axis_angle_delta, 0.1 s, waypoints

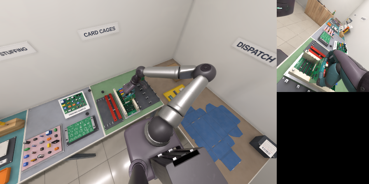R 398 65 173, -1 1 -100, -15 99 1, 22, tips 17 21 107, 17 71 108, 6 44 63, -10 41 57, -21 41 52. Base. Camera 8 128 823, 52 -19 -84, -34 -94 0

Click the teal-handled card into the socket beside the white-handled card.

position: -1.4 2.3 -2.7; rotation: 0.61 -0.79 -0.01 0.7; gripper: 0.7; thumb: 0.0 0.6 -0.2; index: 0.1 -0.7 -0.3; middle: 0.0 0.0 0.0; ring: -0.1 0.0 0.0; little: 0.0 0.1 -0.1
base: 0.0 0.0 0.0
